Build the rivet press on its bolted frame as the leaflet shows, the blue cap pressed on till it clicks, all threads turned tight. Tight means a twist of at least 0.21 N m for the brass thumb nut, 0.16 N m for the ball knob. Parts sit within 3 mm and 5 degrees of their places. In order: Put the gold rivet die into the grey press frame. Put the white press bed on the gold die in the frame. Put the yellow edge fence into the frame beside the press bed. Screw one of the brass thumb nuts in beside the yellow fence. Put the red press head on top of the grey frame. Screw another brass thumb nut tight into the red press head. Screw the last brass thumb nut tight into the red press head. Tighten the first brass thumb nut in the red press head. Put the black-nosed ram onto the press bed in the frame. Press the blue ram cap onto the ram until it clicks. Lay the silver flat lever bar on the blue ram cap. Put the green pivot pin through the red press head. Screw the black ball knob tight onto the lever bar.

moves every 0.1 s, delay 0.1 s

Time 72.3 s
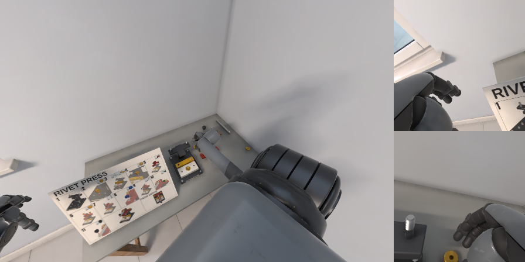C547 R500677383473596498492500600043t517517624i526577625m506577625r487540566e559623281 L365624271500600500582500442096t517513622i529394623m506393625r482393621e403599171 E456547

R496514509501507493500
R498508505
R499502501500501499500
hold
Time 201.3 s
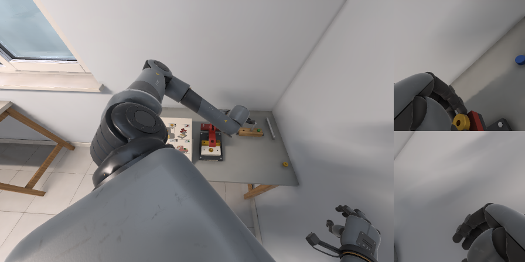C556 R617634251537588531567452557036t517520623i526573625m506573624r487540566e557599138 L536653365479598500499500400019t517471623i525435624m506435624r487460563e464565348 E550555

L498500500500548499500t501485496i499508498m500506498r500500497e467477496
L497500500500548499500t501486496i499507498m500505498
L497500500500544500500t501490498i500505499m500504499
L498500501500528500500t500497499i500502499m500501499r500500501
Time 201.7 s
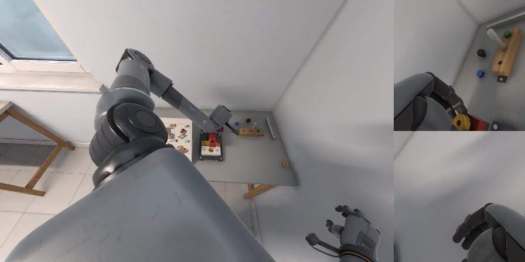C556 R618634251537588531567452556036t517520623i526573625m506573624r487540566e556599138 L535654365484598513434499425020t517471623i525434625m506435624r487460559e451557347 E550555

L499500501500508499500t500501500i500500499m500500499
L500500502500482499500t500501500i500499500m500499500
L501500502500462500500t500502500i500499500m500498500e519514505
L502500501500454500500t500502500i500498500m500497500
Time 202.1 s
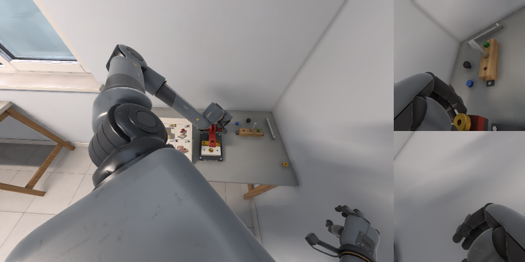C556 R618634251537588531567452556036t517520623i526573625m506573624r487540566e557599138 L535654365486598515425500434023t517473624i525433624m506434624r487460560e448556346 E550555

L502500501500452500500t500503500i500497500m500497500e532521505
L502500501500452500500t500503500
L502499501500452501500t500502500r500500501
L501499501500452501500m500499500r500500504e534519499
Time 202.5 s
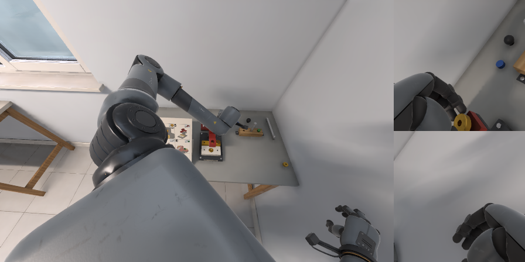C556 R617634251537588531567452557036t517520623i526573625m506573624r487540566e557599137 L535653366481598503485500401029t517476624i526430625m506431624r487460560e460564348 E550555

L501500501500455501500t500496500i500503500m500502500r500500506
L501500500500472500500t500495500i500505500m500504500
L500500499500490500500t500495500r500500503
Lt500496499i500502499m500501500
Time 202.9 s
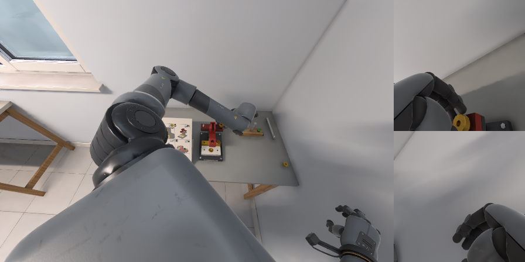C556 R617634251537588531567452557036t517520623i526573625m506573624r487540566e556599137 L536653366482598492543500410025t517474624i525432625m506432624r487460565e471571347 E550555

L500499500500504500500t501484496i499507498m500506498r500500499
L500500500500520500500t503473490i499513496m500512495r500500497
L500500499500537500500t503471489i499514496m500513495e479483504
L499499499500546500500i499514496m500513495r500500497
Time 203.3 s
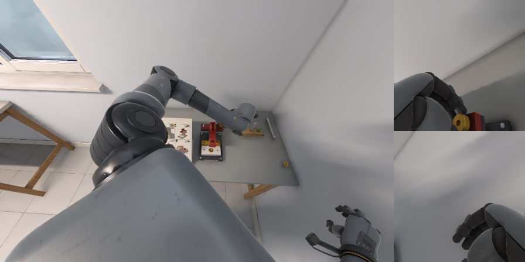C556 R617634251537588531567452557036t517520623i526573625m506573624r487540566e556599137 L536653365481598494533500406020t517471623i525434624m506435624r487460565e470570348 E550555

L498499500500548500500t502476491i499513496m500512495r500500497
L498500500500548500500t502478493i499512497m500510496
L498500500500548500500t502481494i499509498m500508497r500500497e469476497
L497499500500548499500t501484495i499508498m500507498r500500497
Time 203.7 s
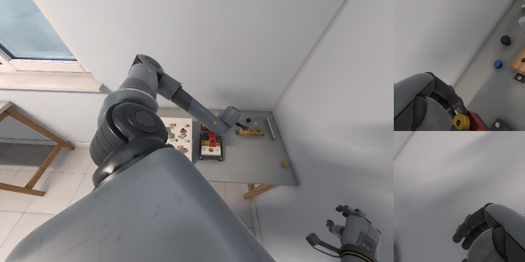C556 R618634251537588531567452556036t517520623i526573625m506573624r487540566e557599138 L536653365480598507465500406019t517470623i525435624m506435624r487460561e457561348 E550555

L497500501500545499500t500489497i500505499m500504499r500500498
L498500501500529500500t500496499i500502499m500502499r500500501
L499500501500508500500t499500500i500500499m500500499r500500502
L500500502500482500500t499501500i500499500m500499500
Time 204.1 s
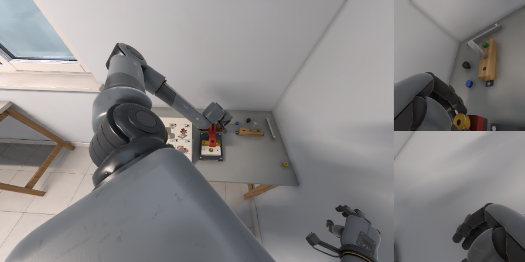C556 R618634251537588531567452557036t517520623i526573625m506573624r487540566e557599138 L535653365487598516419499442020t518471623i525433625m506435624r487460559e448554346 E550555

L501500502500462500500t499502500i500499500m500498500
L502500501500454500500t500502500i500498500m500497500e528518506
L503500501500452500500t500503500i500497500m500497500
L502500501500452500500
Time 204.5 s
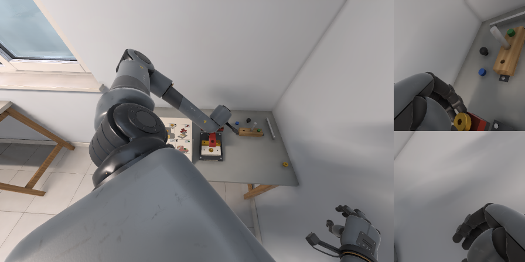C556 R618634251537588531567452556036t517520623i526573625m506573624r487540566e557599138 L535653365482598509452500412025t517474623i525432624m506433624r487460561e454559348 E550555

L502499501500452500500i500499500
L501499501500452501500t500502500i500501500r500500501e533519499
L501499501500456501500t500497500i500502500m500502500r500500506
L501499500500473501500t500495500i500504500m500504500
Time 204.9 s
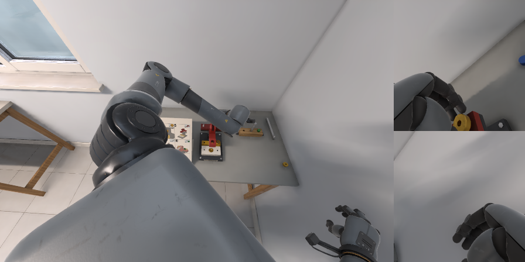C556 R617634251537588531567452556036t517520623i526573625m506573624r487540566e557599138 L535653366480598496522500402029t517476623i526430624m506431624r487460561e467568348 E550555

L501500500500490500500i500504500
Lt500499500i500502500m500500501
Lt501488497i500505499m500505498r500500499
L500500500t503475491i499511496m500511495r500500497
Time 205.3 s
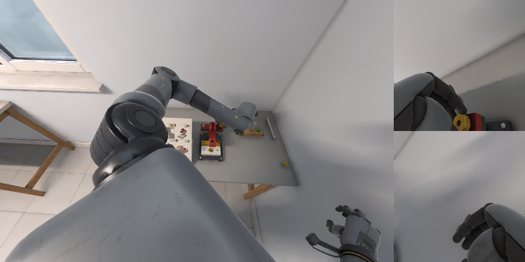C556 R617634251537588531567452556036t517520623i526573625m506573624r487540566e557599138 L536653366482598491545500411023t517473624i525433625m506433625r487460567e472571347 E550555

Lt502476492i499510497
L500500500500504501500t502482494m500508497r500500497
L500499500500520500500t502483495i499509498m500508498r500500497
L499500500500538500500t502484495i499508498m500507498r500500497e479482504
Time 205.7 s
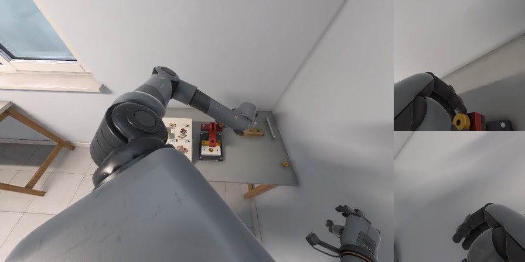C556 R617634251537588531567452556036t517520623i526573625m506573624r487540566e556599138 L536653365481598492543500410019t517470623i525434624m506435624r487460564e472571347 E550555

L499500499500546500500r500500497
L498500499500547500500t502483495r500500497
L498500500500548499500
L498500500500548499500r500499497
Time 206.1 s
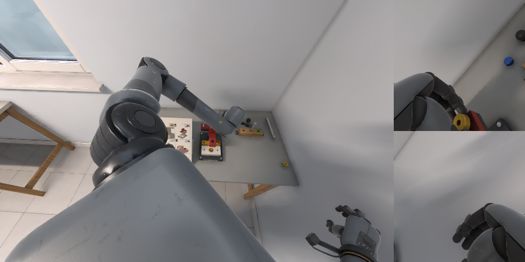C556 R618634251537588531567452556036t517520623i526573625m506573624r487540566e557599138 L536653365479598504482500402019t517471623i525434624m506435624r487460560e461563349 E550555

L498500500500548500500t501484495i499507498m500506498
L498500500500544500500t501489497i500505499m500504499r500499499e476477495
L498500501500529499500t500496499i500502499m500502499r500501501
L499500501500508499500t500501500i500499500m500499500
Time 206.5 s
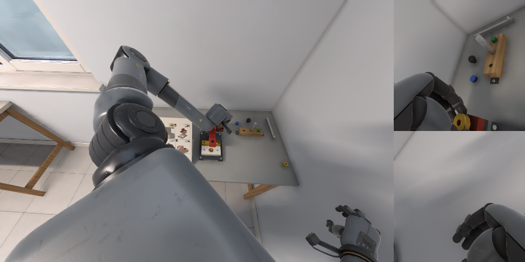C556 R618634251537588531567452556036t517520623i526573625m506573624r487540566e557599138 L535653365486598515424499436020t517471623i525434624m506435624r487459557e449555347 E550555

L500500501500482500500t500501500
L501500502499462500500t500502500i500499500m500498500
L502500501499454500500t500502500i500498500m500497500
L502501501500453500500t500503500i500497500m500497500e533520505
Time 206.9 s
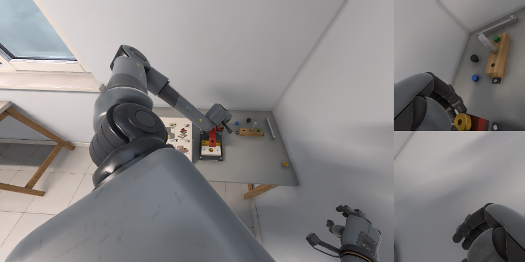C556 R618634251537588531567452556036t517520623i526573625m506573624r487540566e557599138 L535653366484598512437500422024t517473623i525432624m506434624r487460558e451557347 E550555

L502500501500452501500i500498500
L502499501500451501500t500502500i500499500m500498500r500500503
L501500500500452501500i500501500r500500504
L501500501500456501500t500497500m500502500r500500508
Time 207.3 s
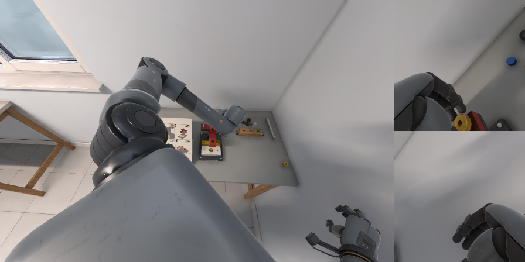C556 R617634251537588531567452556036t517520623i526573625m506573624r487540566e557599138 L535653366480598499504500400029t517476623i526430624m506431624r487460559e464566348 E550555

L501500500500472501500t500495500i500504500m500504500
L500500500m500504500
Li500504500m500503500
L500500500501504500500t500495499i500502500m500503499
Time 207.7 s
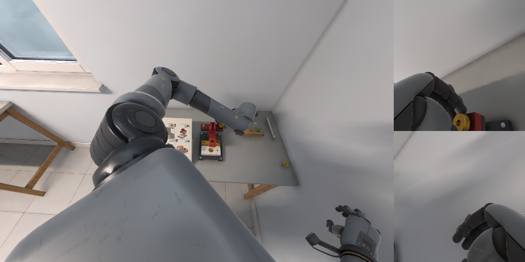C556 R617634251537588531567452557036t517520623i526573625m506573624r487540566e556599137 L536653365481598491544500410024t517473623i525432624m506433624r487460567e472571347 E550555

L500500499500520500500t502480494i499508498m500508497r500500498e490489503
L499500499500538500500t503468488i499514496m500514494r500500497
L499500499500546500500t503472489i499513496m500513495
L498500499500547499500t502474490i499513496r500500497
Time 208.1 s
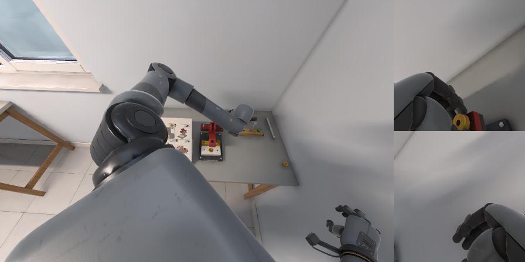C556 R617634251537588531567452556036t517520623i526573625m506573624r487540566e556599138 L535653365479598497517500401019t518470623i525434624m506435624r487460565e467568348 E550555

L498500500500548499500t501477492i499511497m500511496r500500497e467476499
L498500500500548500500t501481493i499510497m500510496
L498500501500548500500t500483495i499508498m500508497r500500497
L497500501500544500500t500488497i500506499m500505498
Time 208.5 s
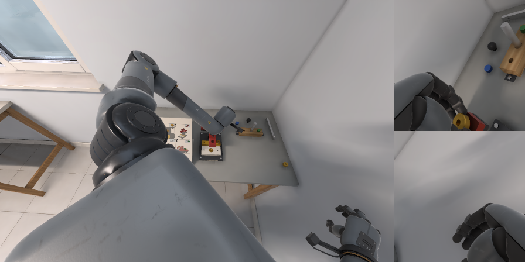C556 R618634251537588531567452556036t517520623i526573625m506573624r487540566e557599138 L535653365482598510449500414019t518470623i525434624m506435624r487460562e454559348 E550555

L498499501500528500500t500496499i500502499m500502499r500500501
L499500501500508499500t500501500i500500499m500499500
L500500502500483499500i500499500m500499500
L501500502500463500500t499501500i500499500m500498500e519514505
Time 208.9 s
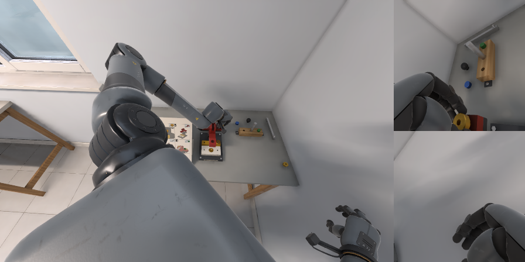C556 R618634251537588531567452557036t517520623i526573625m506573624r487540566e557599137 L535653365488598516419499442021t518471623i525433624m506434624r487460561e447554346 E550555

L502500501500454500500t500501500i500498500m500498500
L503500501500452500500t500503500i500497500m500497500e533521505
L502500501500451500500
L502499501500451501500i500499500
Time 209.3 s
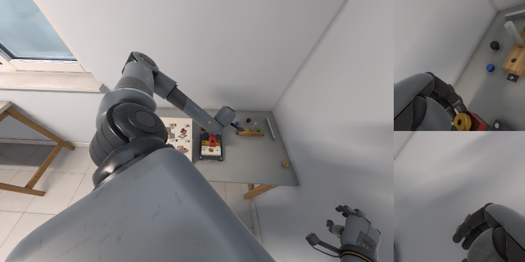C556 R617634251537588531567452556036t517520623i526573625m506573624r487540566e557599138 L535654365481598506468500405026t517474623i526431624m506432624r487460562e457561348 E550555

L501499501500452501500i500501500e534519499
L501499501500456501500t499497500i500502500m500502500r500500505
L501499500500472501500t499496500i500504500m500504500
L501500500i500504500m500504500
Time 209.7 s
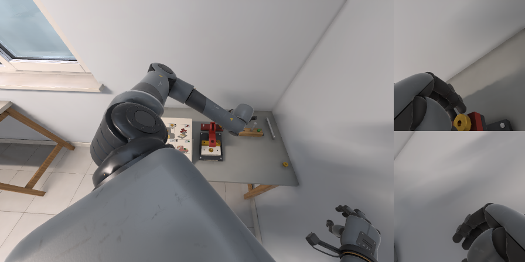C556 R617634251537588531567452556036t517520623i526573625m506573624r487540566e557599138 L536653366481598493536500407028t517475623i526430624m506431624r487460563e470569348 E550555

Li500504500m500503500
L500500500500504500500t501489497i500505499m500505498r500500499
L500500499500521500500t503477492i499509497m500509496r500500497
L499500499500538500500t503474490i499511496m500511495
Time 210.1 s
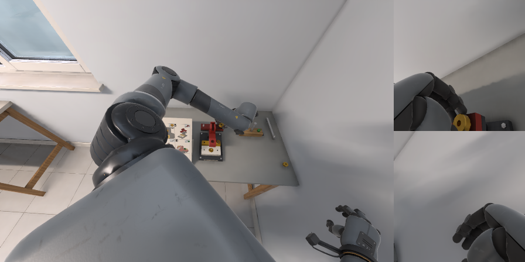C556 R618634251537588531567452556036t517520623i526573625m506573624r487540566e557599138 L536653366481598492543500410022t517472623i525434625m506434624r487460567e472571347 E550555

L499500499500545499500t503476492r500500497e471479503
L498500499500547499500t503475491i499512496m500512495r500500497
L498500500500548500500t502476492i499512497m500511496r500500497
L498500500500548500500t502478492i499511497m500510496r500500497
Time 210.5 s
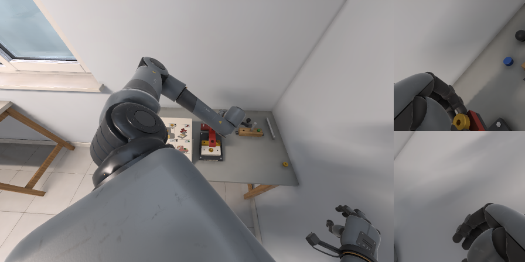C556 R618634251537588531567452556036t517520623i526573625m506573624r487540566e557599138 L536653365480598504482500402019t517470623i525434624m506435624r487460563e461563349 E550555

L498500500500547499500t502480493i499509498m500509497r500500497
L497500501500544499500t501485496i499507498m500506498r500500498e477479495
L498500501500529500500t500495499i500502499m500502499r500500501
L499500502500508500500t500501500i500500499m500500499
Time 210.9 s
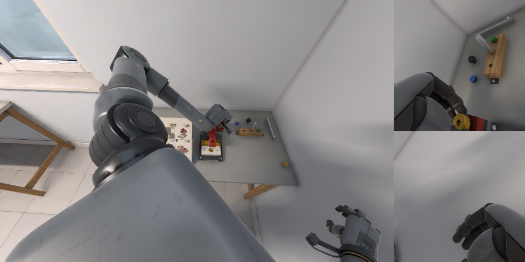C556 R618634251537588531567452556036t517520623i526573625m506573624r487540566e557599138 L535654365486598515423499436019t517470623i525434624m506435624r487460559e449555347 E550555

L500500502500482500500t500501500i500499500m500499500
L501500502500462500500t500502500i500499500m500498500
L502500501500454500500t500502500i500498500m500497500
L502500501500452500500t500502500i500497500e532520505
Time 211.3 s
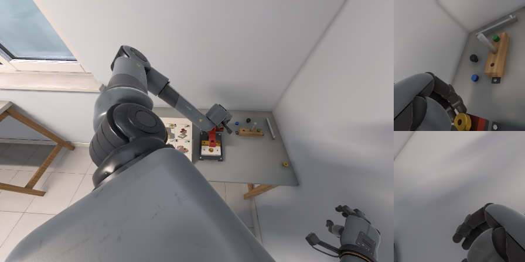C556 R618634251537588531567452556036t517520623i526573625m506573624r487540566e557599138 L535654366484598513437500423024t517473623i525432624m506434624r487460561e451557347 E550555

L502500501500451500500i500498500
L502499501500452500500t500502500i500500501m500499500r500500502
L501500501500452500500i500501500
L501500501500455501500t500497500i500501500m500501501r500500505e530517497
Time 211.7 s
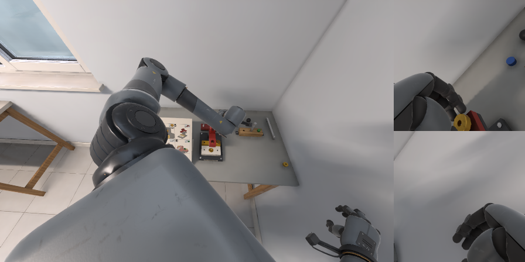C556 R617634251537588531567452556036t517520623i526573625m506573624r487540566e556599138 L535653366480598499503500400028t517475623i526430624m506431624r487460561e464566348 E550555

L501500500500472501500t500495500i500505500m500503501
Li500504500
Lm500503500
Lt501488497i500504499m500505498r500500499
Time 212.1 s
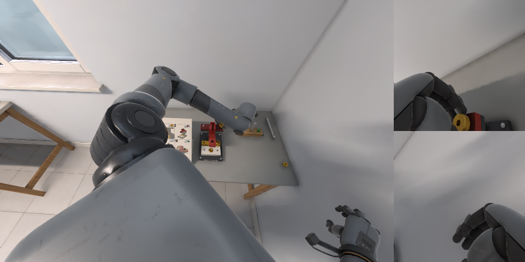C556 R617634251537588531567452557036t517520623i526573625m506573624r487540566e556599137 L536654365482598491544500410023t517473624i525433625m506433625r487460566e472571347 E550555

Lt503476492i499510497m500511496r500500497
Lt503472490i499513496m500512495
L500500500500503500500t503479493i499510497m500509496r500500497
L499499500500519500500t502485496i499508498m500508497r500500497
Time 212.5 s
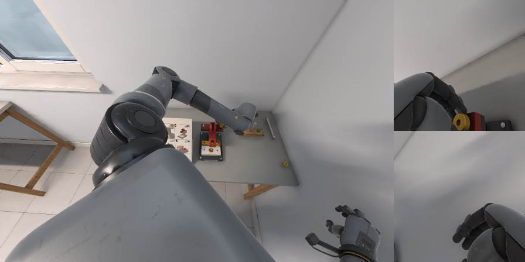C556 R617634251537588531567452556036t517520623i526573625m506573624r487540566e556599138 L536654365482598491544500410020t516470623i525434624m506434624r487460564e472571347 E550555

L499500500500538500500t502487496i499507498m500507497
L499500499500546500500m500506498r500500497e471480503
L499500499500547500500t501486496r500500497
L498500500500547500500t501485496i499508498m500506498
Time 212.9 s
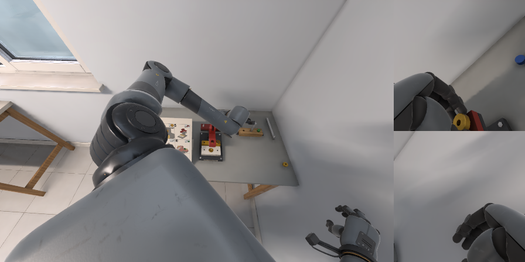C556 R617634251537588531567452556036t517520623i526573625m506573624r487540566e557599138 L536654365479598500499500400020t517471623i525434624m506435624r487460561e464566349 E550555

L498500500500548499500t500484495r500499498
L498500500500548499500m500507498e470477495
L498500500500544500500t500488497i500506499m500505499
L498500501500528500500t500496499i500502499m500502499
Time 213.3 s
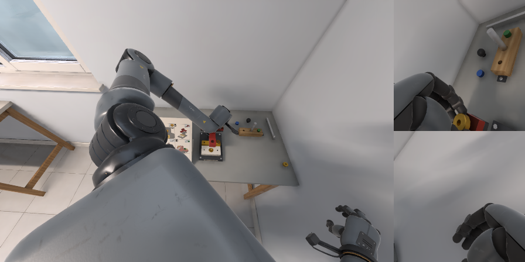C556 R618634251537588531567452557036t517520623i526573625m506573624r487540566e557599138 L535654365485598515428500430020t517471623i525433624m506435624r487459558e449555347 E550555

L499500501500508499500t500501500i500499500m500500499r500501501
L500500502499483499500t500502500m500499500
L502500502499462500500t500502500i500499500m500498500
L502500501500453500500t500502500i500498500m500497500e529520506
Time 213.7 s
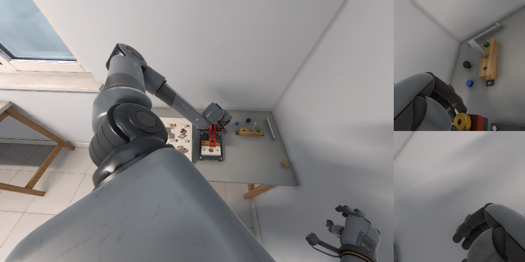C556 R618634251537588531567452557036t517520623i526573625m506573624r487540566e557599138 L535654365487598515425500434023t518473623i525432625m506434624r487460559e448555346 E550555

L503500500500452500500t500502500m500497500
L502500501500452501500t500502500
L502499501500452501500i500501500e535520501
L501499501500451501500i500501500m500499500
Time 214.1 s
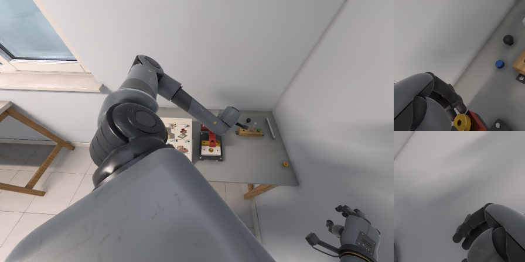C556 R617634251537588531567452556036t517520623i526573625m506573624r487540566e557599138 L535654366480598503485500401028t517475623i526430625m506431624r487460559e460564348 E550555

L501499501500455501500t499497500i500502500m500502500r500500508
L501500500500472501500t499499500i500501500m500501500
Lt500490498i500504499m500505499r500500505
Lt500499500i500502500m500502500r500500502
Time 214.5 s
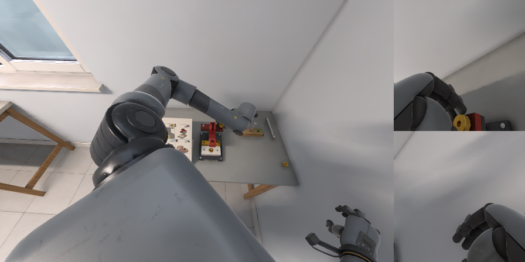C556 R617634251537588531567452556036t517520623i526573625m506573624r487540566e556599137 L536653366481598491543500410026t517474623i525432625m506432624r487460564e472571347 E550555

L499500500500504500500t501495499i500503499m500503499
L499500500500520500500t502482495i499509498m500509497r500499498e489490503
L499500499500537500500t503468487i499515495m500515494r500500497
L499500498500546499500t503467486i499515495m500514494
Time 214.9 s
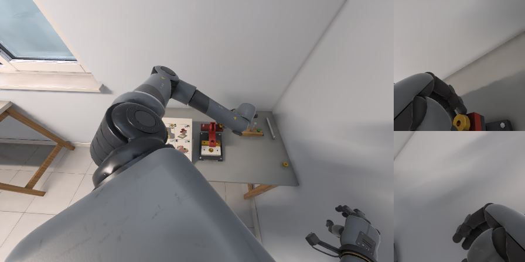C556 R617634251537588531567452557036t517520623i526573625m506573624r487540566e557599138 L536654366480598493533500405021t517472623i525434624m506435624r487460566e470569348 E550555

L498500499500548499500t503469487i499515495m500514494r500500497
L498500500500548500500t503472489i499514496m500513495r500500497e468477499
L497500500501548500500t503475491i499512497m500511496
L497500500500547500500t502478492i499510497m500510496r500500497
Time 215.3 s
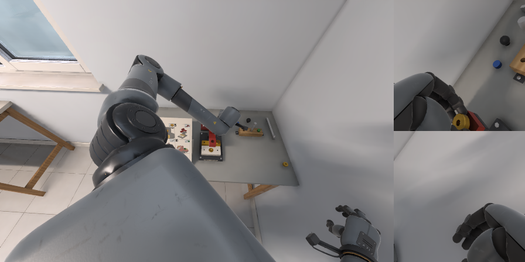C556 R618634251537588531567452556036t517520623i526573625m506573624r487540566e557599138 L536654365480598507465499406018t517470623i525435624m506435624r487460562e458561348 E550555

L497500501500544500500t501485495i499507498m500507497
L497500501500529499500t500495499i500503499m500502499r500499500
L498500502500508499500t500501500i500500499m500499500r500500502
L500500502500483500500i500500499e510504503
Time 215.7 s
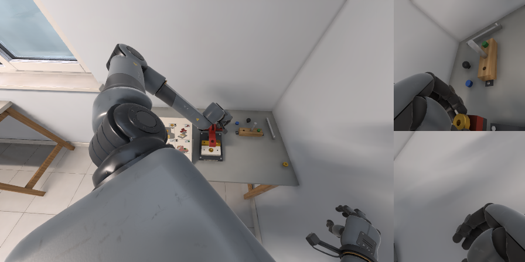C556 R618634251537588531567452557036t517520623i526573625m506573624r487540566e557599138 L535654365488598517418500442020t518471623i525433624m506434624r487459560e447554346 E550555

L501500502500463500500t499502500i500499500m500499500
L502500502500454500500t499502500i500498501m500498500
L502500501499452500500t500503500i500497501m500497500e533520505
L502499501500452500500i500498500
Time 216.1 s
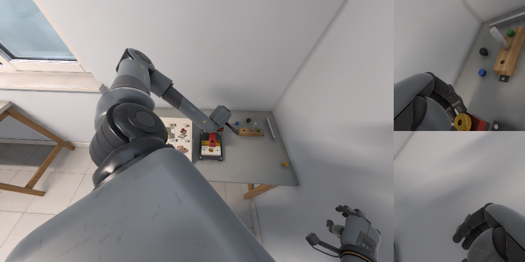C556 R617634251537588531567452556036t517520623i526573625m506573624r487540566e557599138 L535654366482598510451500413025t516474623i525432624m506433624r487460561e454559348 E550555

L502499501500452501500t501503500i500500499
L502500501500451501500i500501500m500499500r500500501
L501500501500455501500t500497500i500502500m500502500r500500505
L500500500500472501500i500503501m500504501r500500505
